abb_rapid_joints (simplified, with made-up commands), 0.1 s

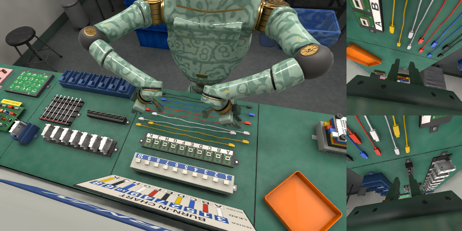R joints 106 35 -119 112 122 -124 29, 428 -272 125, 3 -58 -81, 100 5 0, 25. L joints 110 19 -124 110 131 -117 37, 404 203 124, -2 60 -80, -100 -4 0, 25. Torso joints 343. Base. Camera 812 88 818, -47 -21 -86, -26 96 -9
T_ROB_R: MoveAbsJ [105.8,34.6,-118.6,112.5,121.8,-124.3,28.6], v10, fine, tool0;
T_ROB_R: g_MoveTo 25.3;
T_ROB_L: MoveAbsJ [110.2,19.4,-123.7,109.6,130.9,-116.9,37.1], v10, fine, tool0;
T_ROB_L: g_MoveTo 25.5;
Set_torso [343.2];
Set_base [0.0,0.0,0.0];

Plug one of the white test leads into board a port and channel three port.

T_ROB_R: MoveAbsJ [99.0,31.9,-118.6,109.5,115.9,-121.5,29.6], v300, fine, tool0;
T_ROB_R: g_MoveTo 23.1;
T_ROB_L: MoveAbsJ [103.6,17.0,-124.1,106.6,125.1,-114.6,38.4], v300, fine, tool0;
T_ROB_L: g_MoveTo 22.1;
Set_base [-0.1,0.0,0.0];
